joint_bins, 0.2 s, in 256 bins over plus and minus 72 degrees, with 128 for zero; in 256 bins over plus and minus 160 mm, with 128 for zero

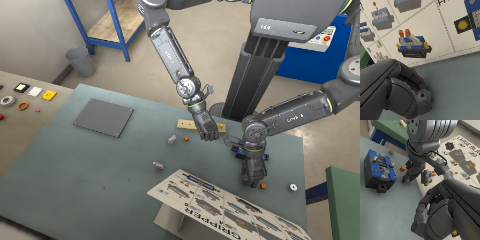R joints 98 52 -132 105 41 -7 50, 525 -160 79, 13 18 -97, 69 69 22, 0, tips 15 34 90, 17 43 91, 6 36 58, -9 35 51, -18 34 47. L joints 80 -1 -115 59 53 -69 107, 612 -6 16, 0 0 -100, -88 -47 0, 15, tips 13 -25 104, 20 -53 105, 5 -53 105, -8 -34 48, -18 -34 44. Torso joints 782. Base. Camera 855 -162 677, -52 -17 -84, -30 95 -1

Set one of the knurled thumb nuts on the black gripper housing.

128 128 128 128 128 128 128 0 128 128 128 128 128 128 128 128 128 128 128 128 128 128 128 130 130 129 133 128 125 130 2 128 128 128 128 128 128 127 129 127 127 127 127 128 127 128 128 128 128 128
